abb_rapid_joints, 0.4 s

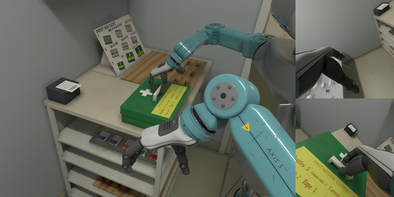R joints 84 65 -82 128 51 -82 79, 465 -271 125, -7 3 -100, 97 -23 -7, 11, tips 16 35 126, 21 61 125, 3 60 124. L joints 88 75 -51 127 77 -91 48, 441 321 293, 0 0 -100, -100 0 0, 96, tips 15 12 123, 21 -106 124, 4 -106 125. Torso joints 294. Base. Camera 444 652 680, 6 -83 -55, -99 -10 4
T_ROB_R: MoveAbsJ [84.4,64.7,-82.2,127.8,50.8,-82.1,78.7], vmax, fine, tool0;
T_ROB_R: g_MoveTo 10.7;
T_ROB_R: Set_thumb [16.0,35.1,125.7];
T_ROB_R: Set_index [21.5,61.4,125.5];
T_ROB_R: Set_middle [3.4,60.2,124.4];
T_ROB_L: MoveAbsJ [88.1,74.6,-51.0,127.1,77.1,-91.5,48.4], vmax, fine, tool0;
T_ROB_L: g_MoveTo 96.0;
T_ROB_L: Set_thumb [15.2,12.0,123.1];
T_ROB_L: Set_index [21.2,-105.7,124.2];
T_ROB_L: Set_middle [4.1,-106.2,125.3];
Set_torso [294.2];
Set_base [0.0,0.0,0.0];

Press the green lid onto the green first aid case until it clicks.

T_ROB_R: MoveAbsJ [83.3,64.6,-82.7,127.5,49.4,-81.2,79.1], vmax, fine, tool0;
T_ROB_R: g_MoveTo 0.0;
T_ROB_R: Set_thumb [16.6,51.6,120.1];
T_ROB_R: Set_index [20.9,53.0,122.7];
T_ROB_R: Set_middle [4.6,52.4,120.6];
Set_base [-0.1,-0.2,0.0];
